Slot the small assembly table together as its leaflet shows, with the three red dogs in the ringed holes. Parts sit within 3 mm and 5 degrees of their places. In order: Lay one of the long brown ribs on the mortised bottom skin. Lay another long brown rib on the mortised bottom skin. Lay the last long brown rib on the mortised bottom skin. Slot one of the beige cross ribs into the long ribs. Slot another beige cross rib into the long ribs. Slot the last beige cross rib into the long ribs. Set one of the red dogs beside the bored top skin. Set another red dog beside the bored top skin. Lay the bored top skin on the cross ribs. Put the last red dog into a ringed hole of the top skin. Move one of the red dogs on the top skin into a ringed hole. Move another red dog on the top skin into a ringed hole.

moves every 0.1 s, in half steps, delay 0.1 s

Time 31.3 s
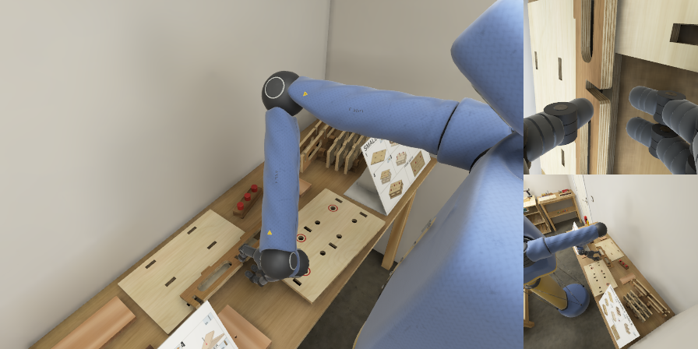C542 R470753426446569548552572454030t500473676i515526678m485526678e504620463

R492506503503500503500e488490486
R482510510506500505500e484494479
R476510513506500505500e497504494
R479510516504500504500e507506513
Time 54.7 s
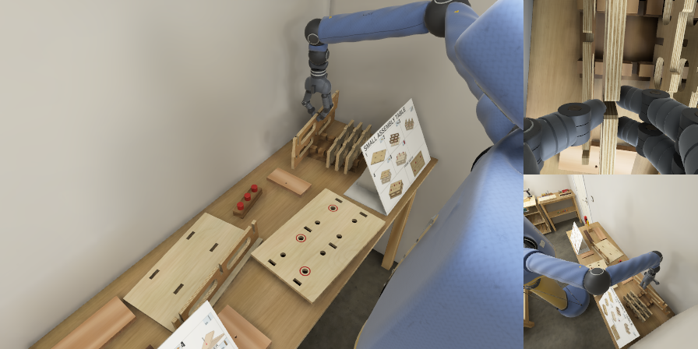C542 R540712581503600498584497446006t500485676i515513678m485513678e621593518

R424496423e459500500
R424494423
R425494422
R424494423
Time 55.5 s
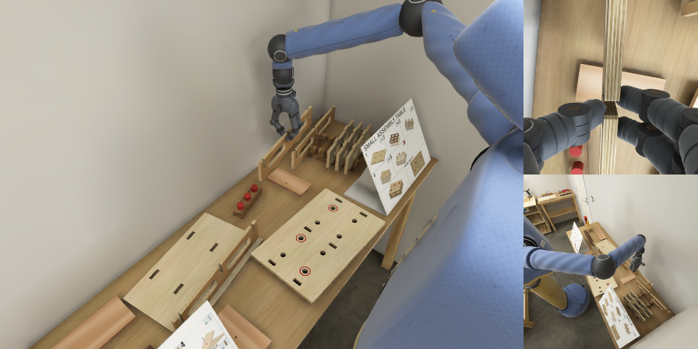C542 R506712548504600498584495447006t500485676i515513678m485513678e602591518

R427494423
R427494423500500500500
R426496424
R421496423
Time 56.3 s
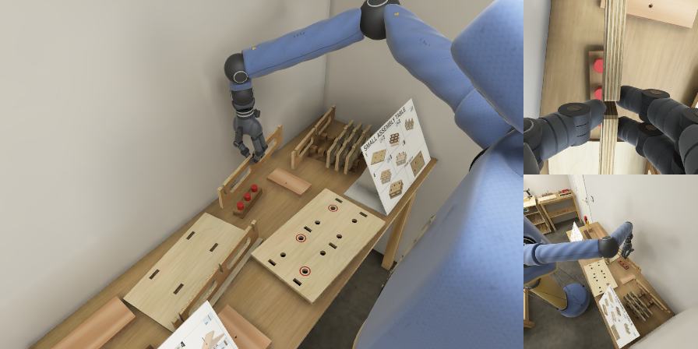C542 R472712515505600498584495446006t500485676i515513678m485513678e572589511

R424494423e417490463
R424496423e421506464
R424494423
R426496424
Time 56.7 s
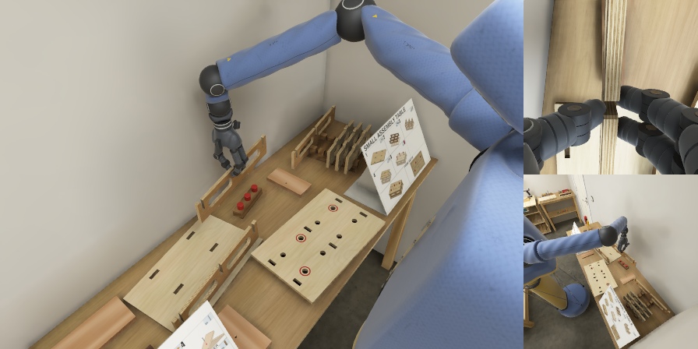C542 R453712497506600497584494447006t500485676i515513678m485513678e550587501

R426498424
R423496422500498500500
R423494422
R424496423e416504437
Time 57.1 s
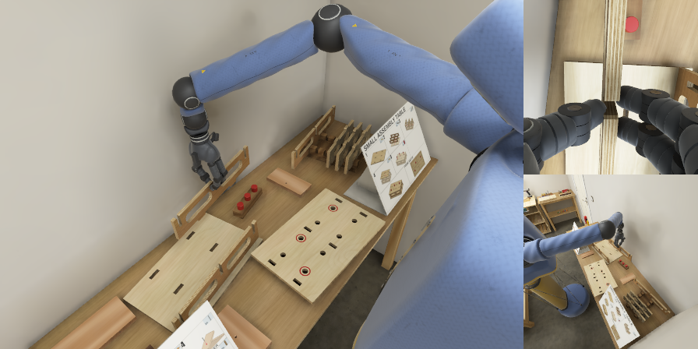C542 R435712480506600497585493447006t500485676i515513678m485513678e533590490

R427498423e414486428
R425496422e416490423
R424494423501500499500e421508423
R426496424
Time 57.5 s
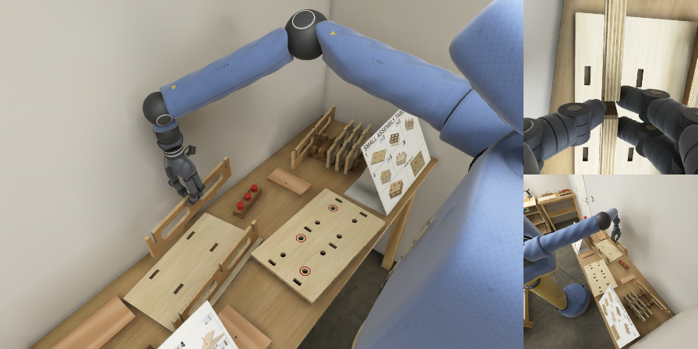C542 R421712465507600497585493447006t500485676i515513678m485513678e520587479

R424498423
R427504426
R442534440
R460566457
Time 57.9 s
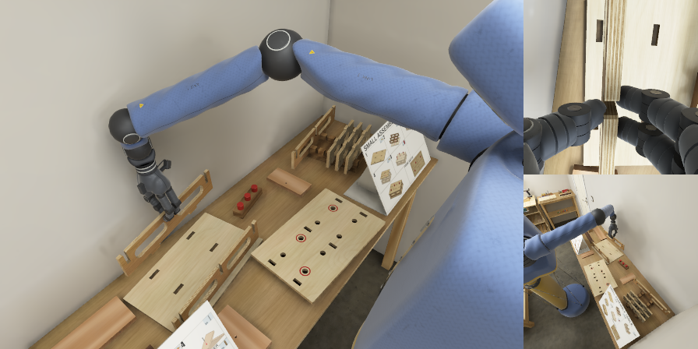C542 R404714450507600497585492447006t500485676i515513678m485513678e504592461

R482586478
R497590494
R504574501
R504548498
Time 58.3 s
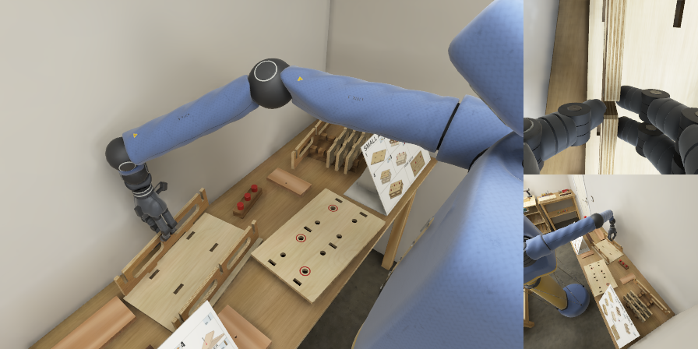C542 R400733446508600497585492447006t500485676i515513678m485513678e497605453

R503520497
R503504497
hold
hold
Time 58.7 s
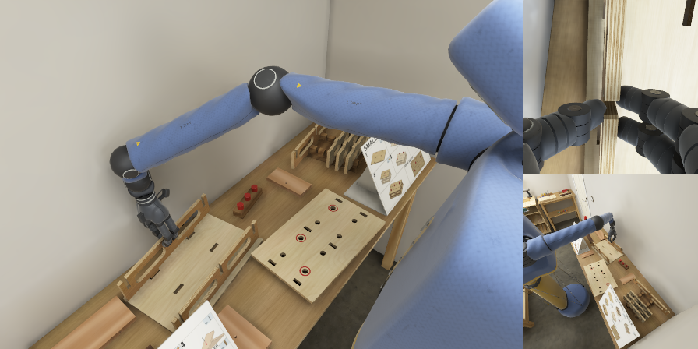C542 R400738446507600497585493447006t500485676i515513678m485513678e496610452

hold
hold
R503496500
R504496501
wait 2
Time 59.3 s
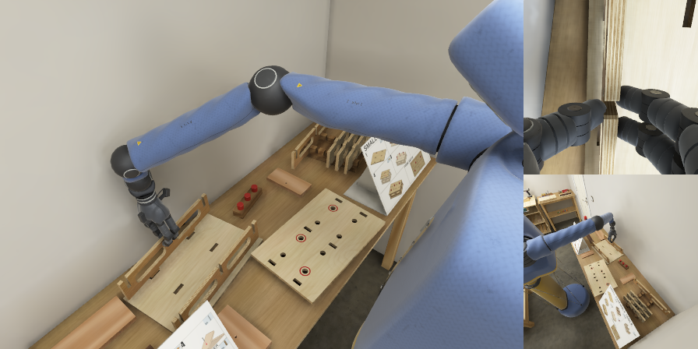C542 R401738446507600498585493447006t500485676i515513678m485513678e497610453

hold
R499504499500502500500
R496510499
R499510499
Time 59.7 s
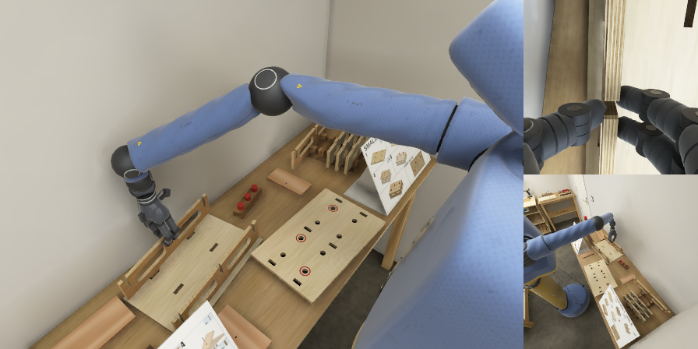C542 R400739446507600497584493447006t500485676i515513678m485513678e497611452

R500508497
R501508499
R503508497
R503510497
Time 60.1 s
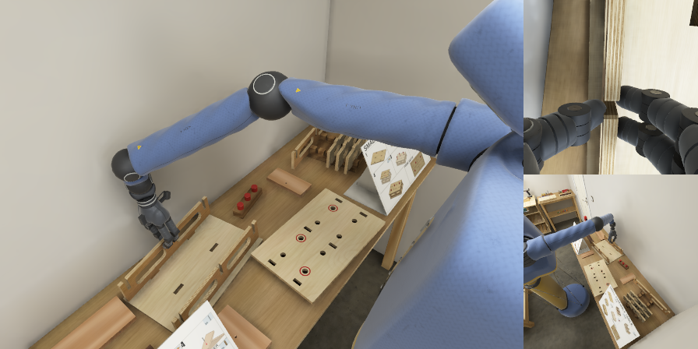C542 R400741447507600497584493447006t500485676i515513678m485513678e496613451

R503514497
R501516499
R501516496
R501516496
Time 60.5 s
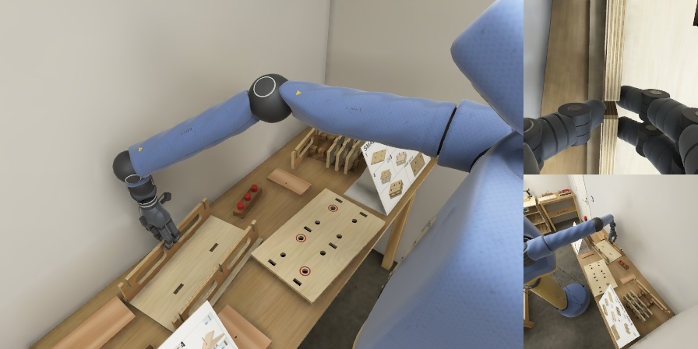C542 R400743447507600497584493447006t500485676i515513678m485513678e496615451

R503514497
R503514497
hold
hold
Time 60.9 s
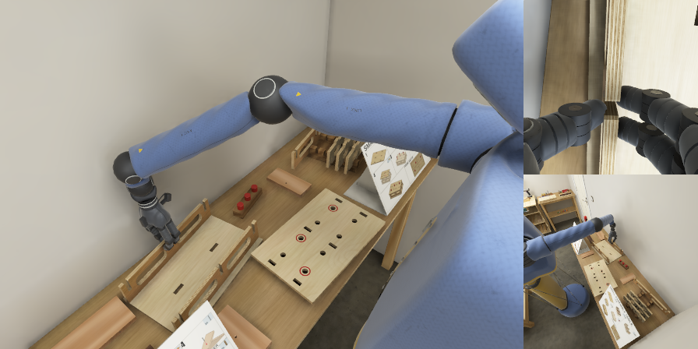C542 R400744447507600497584493447005t500485675i515513678m485513678e495615450

R501510496t500513495i500489496m500490496
R503506497t500499500i500499500m500499500
R503502497t500498500i500501500m500501500
R503498497t500497500i500502500m500502500
R503492497t500497500i500503500m500503500
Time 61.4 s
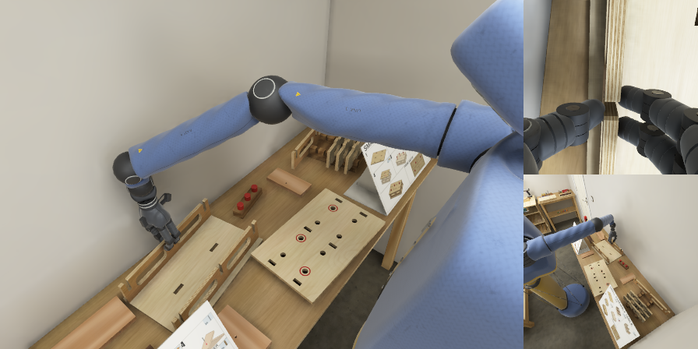C542 R400744447507600497584493447009t500483676i515515678m485515678e495615450

R504490496t500494500i500508500m500507500
R504490496i500507500
R503488497t500497501
R501472499t500499501i500501500
